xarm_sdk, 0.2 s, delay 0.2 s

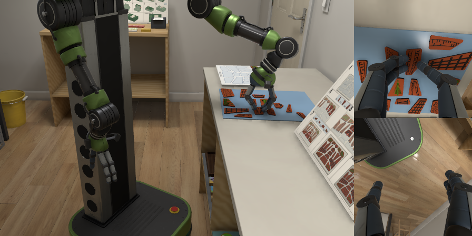R 58 -219 650, 12 -9 -99, 94 -32 14, 126, tips 0 -75 146, 12 74 147, -12 74 147. L 473 205 845, 0 0 -100, -90 -43 0, 16, tips 0 16 144, 12 -18 146, -12 -17 146. Base. Camera 804 -941 1347, -46 77 -43, 85 52 1
right.set_servo_cartesian([57.9, -218.6, 650.3, 172.0, 2.6, 70.9])
right.set_gripper_position(850)
right.move_thumb(0.0, -74.9, 145.6)
right.move_index(11.5, 73.7, 146.7)
right.move_middle(-11.5, 73.7, 146.7)
left.set_servo_cartesian([473.1, 205.1, 845.0, 179.9, 0.0, -64.3])
left.set_gripper_position(111)
left.move_thumb(0.0, 16.0, 144.2)
left.move_index(11.5, -17.6, 145.9)
left.move_middle(-11.5, -17.5, 146.2)
base.move(0.0, 0.0, 0.0)

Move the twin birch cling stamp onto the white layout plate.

right.set_servo_cartesian([57.6, -218.6, 650.4, 172.0, 2.6, 70.9])
right.move_index(11.5, 73.6, 146.8)
right.move_middle(-11.5, 73.6, 146.8)
left.set_servo_cartesian([462.0, 228.8, 885.8, 193.6, -5.1, -69.6])
left.set_gripper_position(12)
left.move_thumb(0.0, 7.1, 140.2)
left.move_index(11.5, -9.5, 142.9)
left.move_middle(-11.5, -9.3, 143.3)
